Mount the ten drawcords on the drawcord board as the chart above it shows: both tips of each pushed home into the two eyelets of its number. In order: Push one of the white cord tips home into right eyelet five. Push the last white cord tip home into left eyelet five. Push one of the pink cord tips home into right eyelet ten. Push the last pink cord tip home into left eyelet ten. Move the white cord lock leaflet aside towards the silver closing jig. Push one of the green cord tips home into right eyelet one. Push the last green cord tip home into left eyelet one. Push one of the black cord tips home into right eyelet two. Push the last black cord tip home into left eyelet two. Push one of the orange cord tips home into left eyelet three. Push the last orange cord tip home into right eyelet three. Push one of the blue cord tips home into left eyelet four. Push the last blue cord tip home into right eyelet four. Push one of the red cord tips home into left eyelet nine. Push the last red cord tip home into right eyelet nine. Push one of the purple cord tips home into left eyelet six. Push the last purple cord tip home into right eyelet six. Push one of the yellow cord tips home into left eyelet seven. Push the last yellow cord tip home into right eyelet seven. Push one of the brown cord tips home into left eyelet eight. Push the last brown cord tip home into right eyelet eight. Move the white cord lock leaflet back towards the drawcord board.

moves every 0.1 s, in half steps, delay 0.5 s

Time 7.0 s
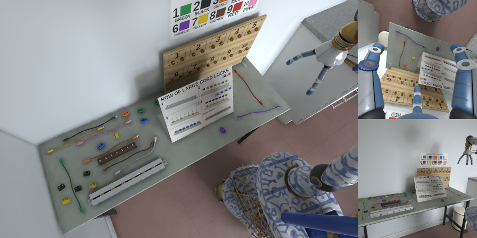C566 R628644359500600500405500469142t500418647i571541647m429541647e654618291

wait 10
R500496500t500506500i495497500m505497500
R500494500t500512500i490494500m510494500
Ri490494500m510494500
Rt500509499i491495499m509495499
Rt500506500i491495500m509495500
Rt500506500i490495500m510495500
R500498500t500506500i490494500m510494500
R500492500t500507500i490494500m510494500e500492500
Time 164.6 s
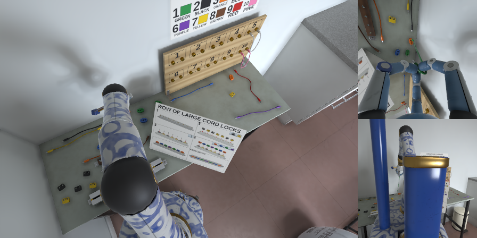C566 R445686346477590538509463592006t500492630i511505633m489504633e483591254

R600496558481584539500
R598496558481584539500i489496492m511498493
R598496560481584537500
R598496560481582537500
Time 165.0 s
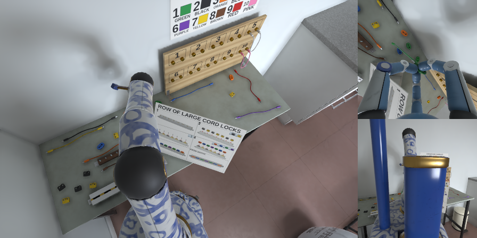C566 R465685359477589539569487571006t500492630i511505633m489504633e487594261

R598496558481584539500
R600496558481584539500
R598496558481582539500t500500501i489497492m511498492
R597498554483576539500
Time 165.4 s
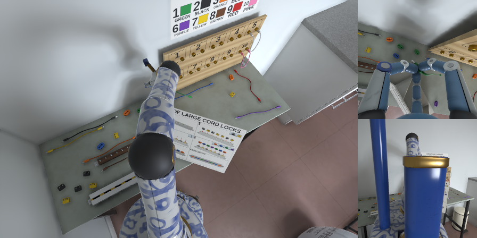C566 R486684372476589540597518517006t500492630i511505633m489504633e491600271

R596500547490566540500
R584502538497554537500
R561504529503536532500
R530506522508522527500
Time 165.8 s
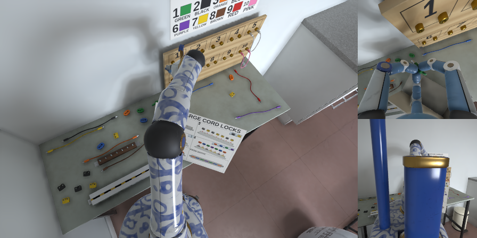C566 R507683385476588541579542456006t500492630i511505633m489504633e498611283

R496508517513510520500
R470506515514504514500
R458506514511500508500m512499492
R460506516509500505500
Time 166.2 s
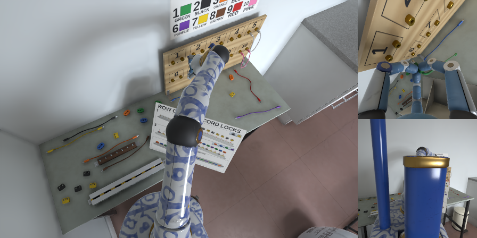C566 R524684393470583547543555429006t500492630i511505633m489504633e511622289

R468506515507500503500
R479504511
R491502507
R497500505t500499502i488497491
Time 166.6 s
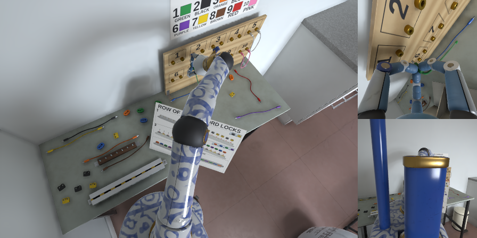C566 R520685397464575555533565432006t500492630i511505633m489504633e512621289

hold
hold
hold
R500500500
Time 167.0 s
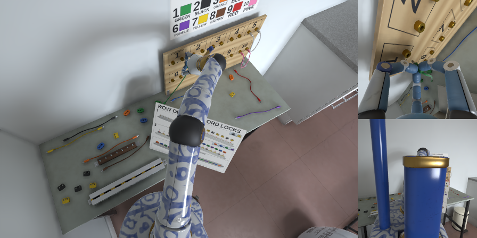C566 R515686400463573557532568434006t500492630i511505633m489504633e510622290

hold
hold
R498500502502500502500
R499500504505500503500
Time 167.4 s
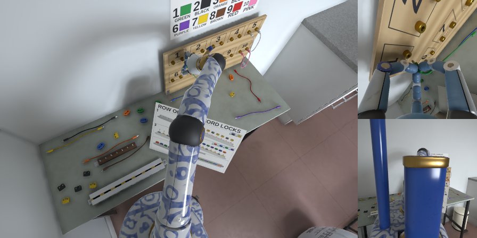C566 R515686400463573557532568434006t500492630i511505633m489504633e510622290

R497500508507500505500
R496500513509500505500
R496502513507500503500
R494502513
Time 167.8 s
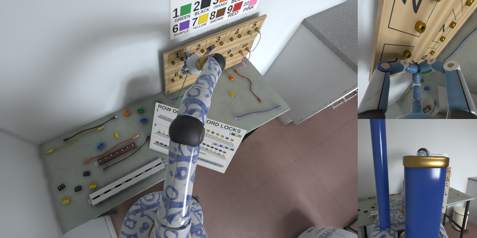C566 R515686400463573557531568434006t500492630i511505633m489504633e510622290

R494500511502500502500
R494500511
R494498511
R492498511
